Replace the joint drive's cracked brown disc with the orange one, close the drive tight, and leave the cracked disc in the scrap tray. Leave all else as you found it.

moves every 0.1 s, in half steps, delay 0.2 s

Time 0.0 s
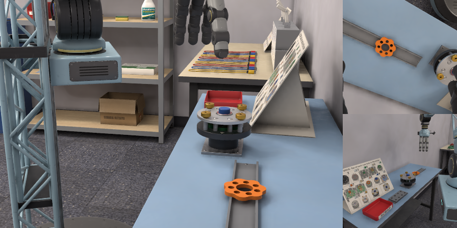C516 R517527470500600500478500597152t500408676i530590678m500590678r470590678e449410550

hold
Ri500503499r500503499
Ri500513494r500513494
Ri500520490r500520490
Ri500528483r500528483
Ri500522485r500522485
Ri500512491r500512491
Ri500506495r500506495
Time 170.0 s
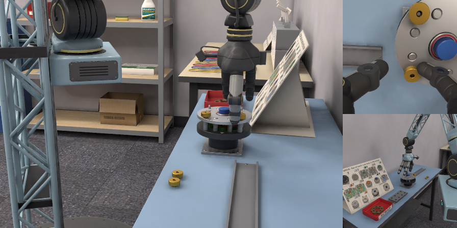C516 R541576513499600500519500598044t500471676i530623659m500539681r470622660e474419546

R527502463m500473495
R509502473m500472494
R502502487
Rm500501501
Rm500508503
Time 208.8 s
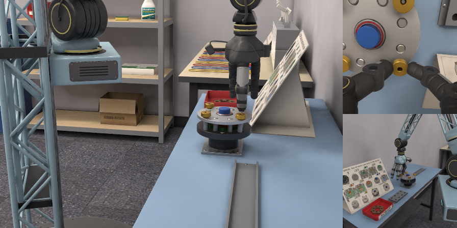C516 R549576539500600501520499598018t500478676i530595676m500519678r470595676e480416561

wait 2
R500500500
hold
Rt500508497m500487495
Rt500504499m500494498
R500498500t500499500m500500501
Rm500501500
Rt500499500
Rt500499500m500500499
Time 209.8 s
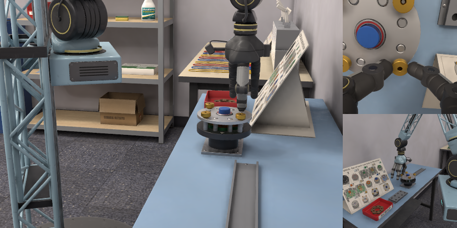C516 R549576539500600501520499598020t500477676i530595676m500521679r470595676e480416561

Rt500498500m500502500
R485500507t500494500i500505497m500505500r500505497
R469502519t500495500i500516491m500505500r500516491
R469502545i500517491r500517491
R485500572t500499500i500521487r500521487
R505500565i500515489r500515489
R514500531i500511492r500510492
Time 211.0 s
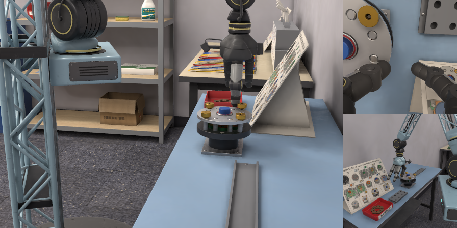C516 R546576550499600501521500598026t500477674i530623658m500527678r470625657e480414565

R524506459t500479507
R503504475t500476507
R487502494t500481504
R476498515t500496500
R467496527t500505499
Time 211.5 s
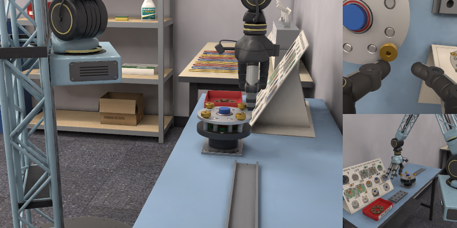C516 R555576541500600501520499598033t500470677i530624657m500527678r470625657e484417561

R464494534t500508498
R460496541t500512498
R464498545t500518497
R480502540t500522496
R498504520t500519495
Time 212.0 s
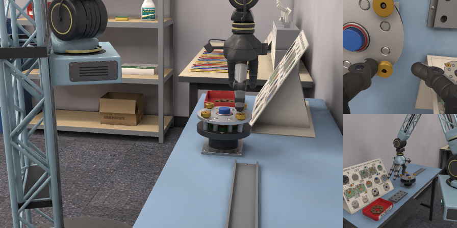C516 R547576546500600500520500598047t500456678i530624657m500527678r470625657e479414564

R507504500t500506498
R521502485t500497501
R533502473t500494502
R539502464
R544500457t500490503
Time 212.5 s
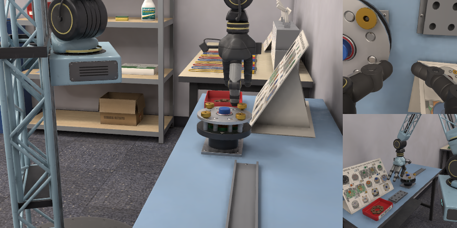C516 R546576550500600500520500598027t500477674i530624657m500527678r470625657e479414566

R538502456t500483505
R524504459t500478507
R501504474t500475507
R487502494t500481504
R477498516t500498500
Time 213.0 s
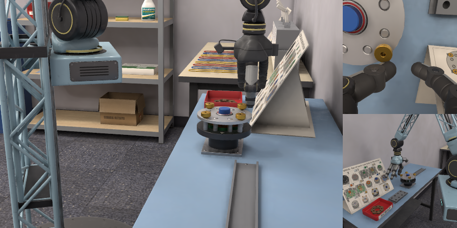C516 R555576543500600501520499598026t500478674i530624657m500527678r470625657e484417561

R469494530t500506499
R464494536t500508498
R458498542t500512497
R466500544t500518496
R479502539t500522496
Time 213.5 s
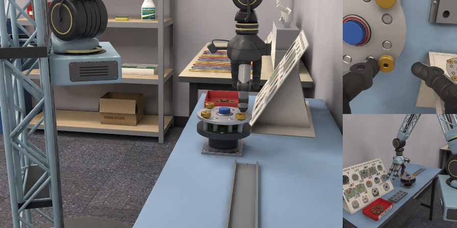C516 R549576544501600500520500598046t500457678i530624657m500527678r470625657e480415563

R492504521t500519496
R494502506t500507499
Rt500498501
Rt500494502
hold
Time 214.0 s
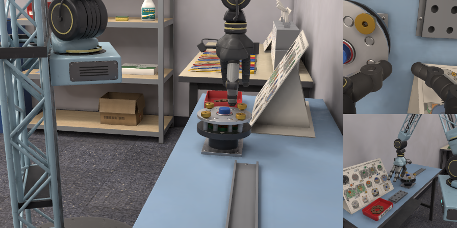C516 R544576552500600500520500598026t500477674i530624657m500527678r470625657e478413567

R502500499
R510500497
R518502491t500499500
R528502481
R535502469
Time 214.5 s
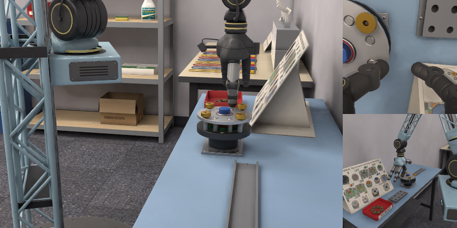C516 R545576551500600500520499598031t500472676i530624657m500527678r470625657e478413567

R545500459499500498500
R549500454t500489503
R535504458t500482506
R515508467t500477507
R494508487t500481505
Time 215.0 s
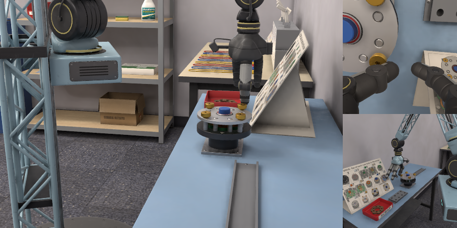C516 R553575546500600500521500598017t500487670i530624657m500527678r470625657e482416563

R483502506t500492502
R471496522t500502500
R467494530t500505499
R458496539t500509498
R460498546t500514497
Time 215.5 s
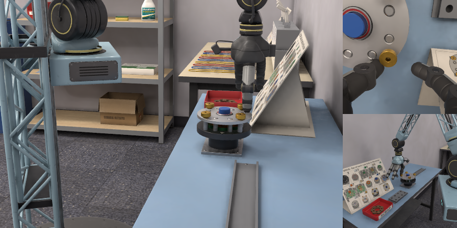C516 R552576543500600500520500598040t500463678i530624657m500527678r470625657e482416562

R471502544t500520496
R488504531t500521495
R502504511t500513497
R515502493t500501500
R529502478t500496502
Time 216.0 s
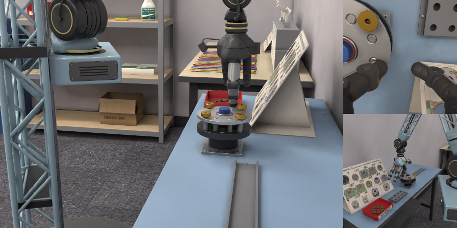C516 R545576551500600500520500598031t500473675i530624657m500527678r470625657e478413567

R536502466t500494502
R540500462
R542500458t500487504
R532504460t500481506
R516506465t500476507
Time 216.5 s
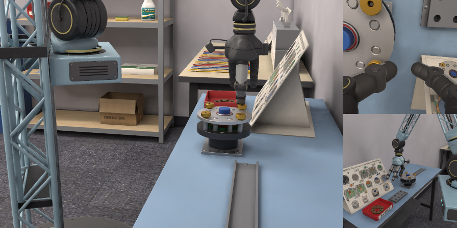C516 R551576548500600500520500598018t500485671i530624657m500527678r470625657e482415564

R495506484t500479505
R483502506t500491502
R472496524t500502499
R466494533t500506499
R460496538t500509498
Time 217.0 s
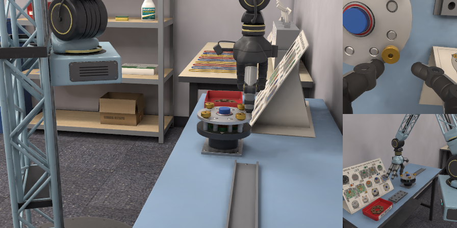C516 R553576542500600500520500598039t500464677i530624657m500527678r470625657e483417561

R460498546t500515497
R472502546t500520496
R490506534t500521496
R510506513
R521502496t500500501
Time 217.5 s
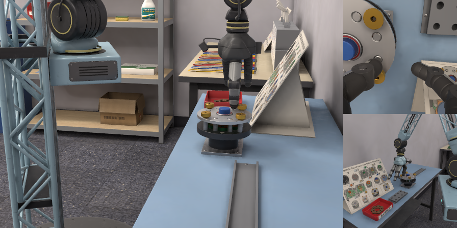C516 R545576550501600500520500598037t500467676i530624657m500527678r470625657e478413567

R528502485t500495501
R530502480
R533500477
R537500468t500492503
R529502455t500489504
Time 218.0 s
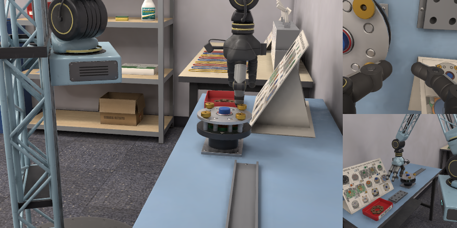C516 R549576550500600500520500598026t500478674i530624657m500527678r470625657e481415565

R515502448t500486505
R490502464t500484504
R473502491t500488503
R467498511t500499500
R468498517t500503499
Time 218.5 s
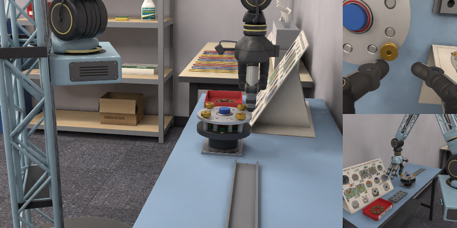C516 R554577541500600501520499598034t500470677i530624657m500527678r470625657e484417561

R464500522t500505499
R466500532t500508498
R474500549t500510498
R486500553t500512497
R495500538t500511497
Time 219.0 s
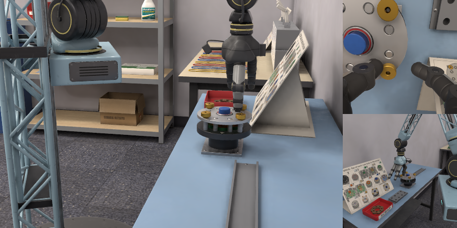C516 R546576545500600500520500598040t500463677i530624657m500527678r470625657e479414564

Rt500504499
Rt500499501
Rt500497501
Rt500497501
R510502497
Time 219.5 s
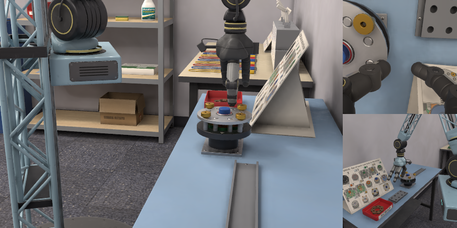C516 R544576552500600500520500598029t500474675i530624657m500527678r470625657e478413567

R522502494
R529502490
R528502485
R534500479
R539500472t500495501
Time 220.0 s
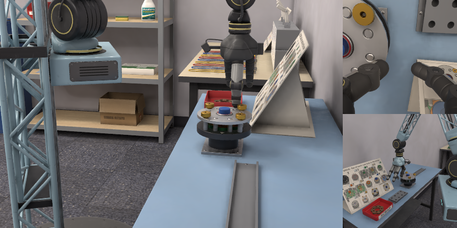C516 R547576551500600500520500598031t500473676i530624657m500527678r470625657e480414566

R538500458t500491503
R524504448t500488503
R507502449t500485504
R485502464t500485503
R471500483500484500500t500497501
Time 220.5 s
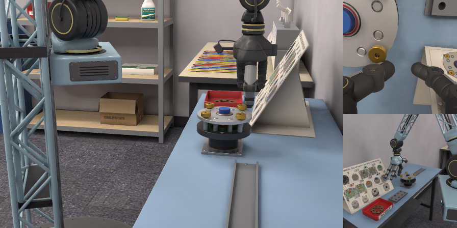C516 R555576544500600500520500598025t500478674i530624657m500527678r470625657e484417562

R459498490500462500500t500502500
R465500493500438500500t500504499
R482500497497424499500t500503499
R498500501498418501500
R501500502500418500500
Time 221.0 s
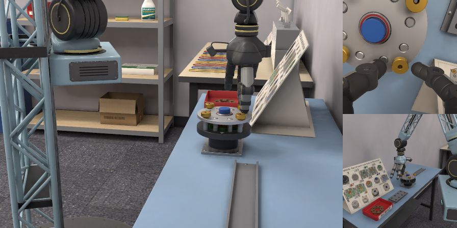C516 R548577539500600501497499600035t500469676i530624657m500527678r470625657e479416558

R500500500500418500500t500501500
R499502498500418500500
R500504500500440500500
R500502500500472500500
R500500500500494500500
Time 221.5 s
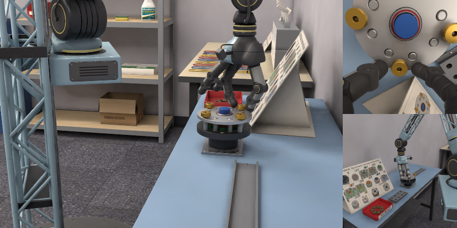C516 R548577539500600500432500573033t500471676i530624657m500527678r470625657e476418551

hold
hold
Rt500502500m500498500
Rt500506500m500500501
Rt500509500
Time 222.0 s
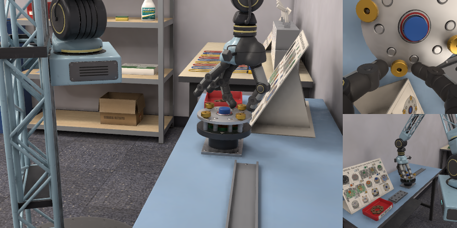C516 R548577539500600500423500564032t500471676i530624657m500527678r470625657e475418549

Rt500505500m500501500
Rt500501500
Rt500504498i500499502m500490497r500499501
Rt500511496i500496504m500480494r500496504
Rt500517493i500493506m500471489r500492507
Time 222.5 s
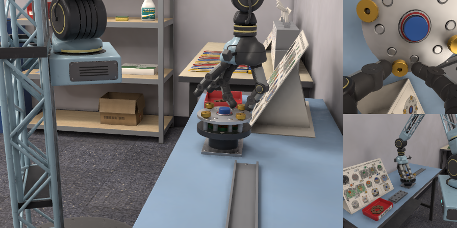C516 R548577539500600500423500564027t500477676i530624657m500527678r470625657e475418549

Ri500493506r500491507
Rt500515495i500492506m500481493r500492507
Ri500492506r500492506
R500500500500502500500i500492506r500492505
R500500500500504500500t500516494i500492505m500479492r500492505
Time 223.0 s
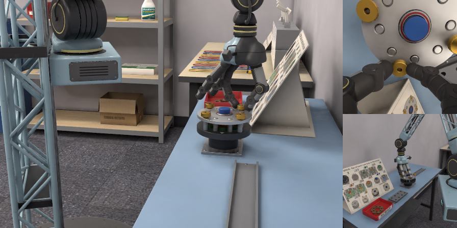C516 R548577539500600500423500564017t500478675i530615665m500519676r470614666e475418549

R500502500500504500500t500517493i500492505m500477490r500494504
R500502500500508500500i500493504r500493504
R500500500500520500500i500493504r500495503
R500500500500528500500i500494503r500497501
R500500500500526500500i500495502r500498501
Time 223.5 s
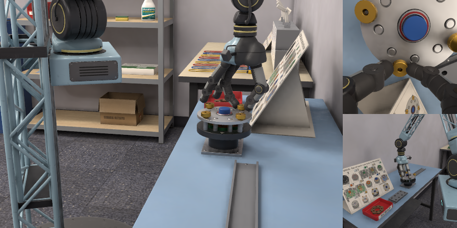C516 R548577539500600500426500567017t500479675i530604672m500519676r470603673e476418549

R500502500500518500500
R500502500500514500500i500496502r500496502
R500500500500494500500
hold
hold
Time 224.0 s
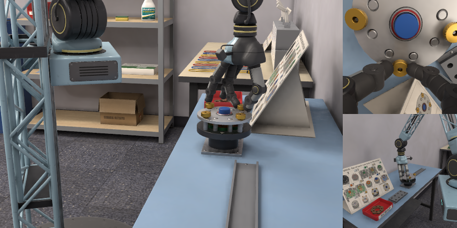C516 R548577539500600500439500579017t500479675i530597675m500519676r470599675e477418551

hold
hold
R500500500500516500500
R500500500500530500500
R500502500500538500500
R500502500500538500500
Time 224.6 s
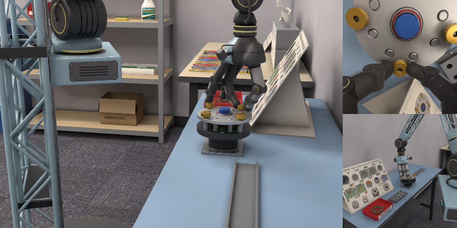C516 R548577539500600500439500579017t500479675i530595676m500519676r470597676e476418551

R500502500500540500500
R500500500500536500500
R500500500500524500500
hold
hold
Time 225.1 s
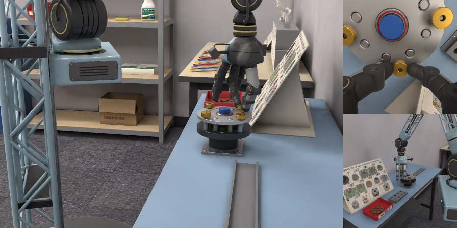C516 R548577539500600500467500594017t500479675i530595676m500520676r470597676e478417555

Rt500512496m500482493r500499500
Rt500504499m500494498
R503500501t500499500m500501500r500501500
Rr500501500
Rt500499500
R503494501t500499500m500500499
R500458500t500497500m500502500
R499418498t500491500i500510495m500507500r500509495
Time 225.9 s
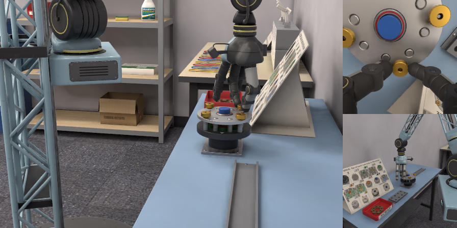C516 R548577539500600500468500595021t500477675i530595676m500522677r470598676e478417555

R491392496t500488500i500517491m500511501r500515491
R483394492t500487500i500522486m500513501r500520487
R473412486t500487500i500518487m500513501r500515490
R462436481t500487501m500513501r500512490
R451468474t500487500i500508494m500512500r500507494
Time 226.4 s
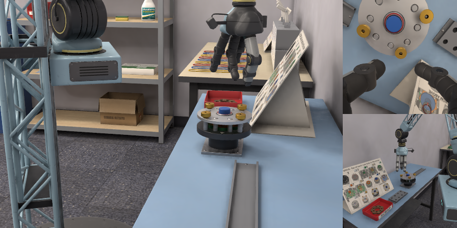C516 R546556538500600500468500595045t500465675i530614666m500534678r470614666e466409563

R440492466t500488500m500512500r500505495
R429508461i500502498m500507500
R428512462i500501499
R452510475i500503497
Rr500501500
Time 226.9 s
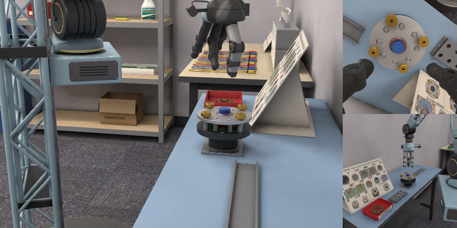C516 R532550530500600500468500595077t500449676i530622659m500550678r470624657e455405569

R499500498
hold
hold
hold
hold
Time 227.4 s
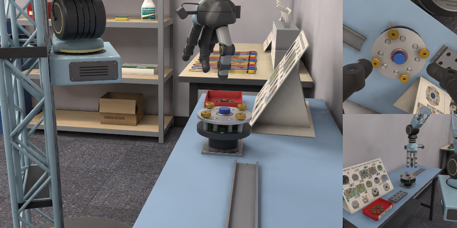C516 R528551528500600500468500595079t500448676i530622659m500550678r470625657e453405570

hold
hold
hold
hold
hold
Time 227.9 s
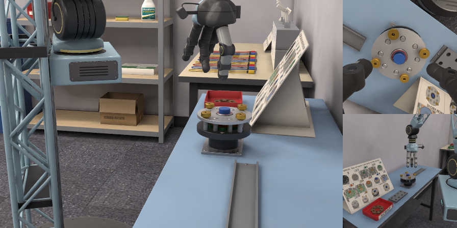C516 R528551528500600500468500595079t500448676i530622659m500550678r470625657e453405570

hold
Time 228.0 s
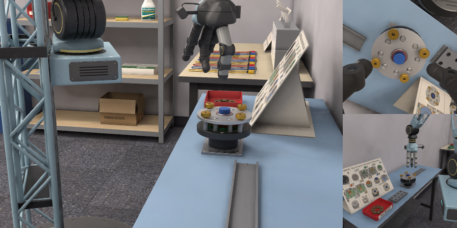C516 R528551528500600500468500595079t500448676i530622659m500550678r470625657e453405570

hold
hold
hold
hold
hold
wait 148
done
